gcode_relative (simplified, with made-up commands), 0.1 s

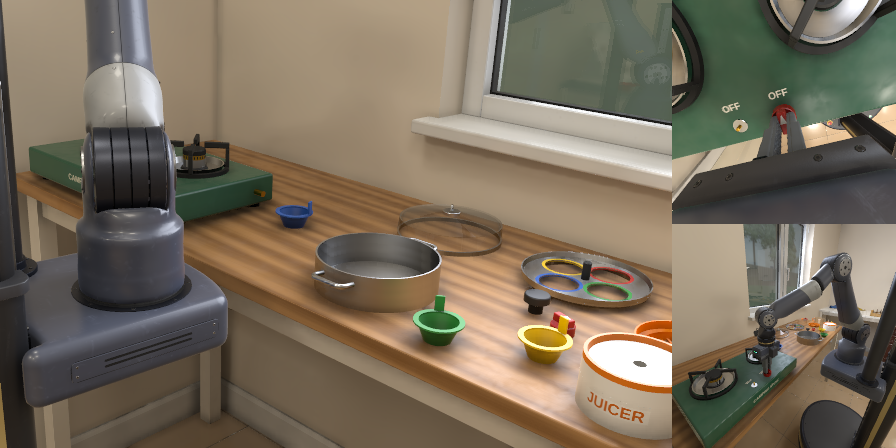R 274 465 954, 0 0 -100, 10 -99 0, 11. Base. Camera -429 -919 1350, 65 68 -33, 74 -67 5

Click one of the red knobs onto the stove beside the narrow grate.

G91 G1 X0.8 Y-0.5 Z-3.8 A0.0 B0.0 C0.0 S0.0
